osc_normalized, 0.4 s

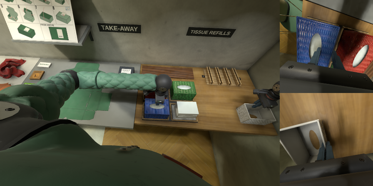R 714 -599 69, 0 0 -100, 98 21 0, 2. L 531 28 111, 3 3 -100, 97 26 4, 36. Base. Camera 129 16 825, 50 16 -85, 30 -95 -1

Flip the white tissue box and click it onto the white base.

[0.000, 0.000, 0.000, 0.000, 0.000, 0.000, 0.99, 0.033, 0.008, -0.013, -0.027, 0.024, 0.002, 0.64, 0.000, 0.000, 0.000]
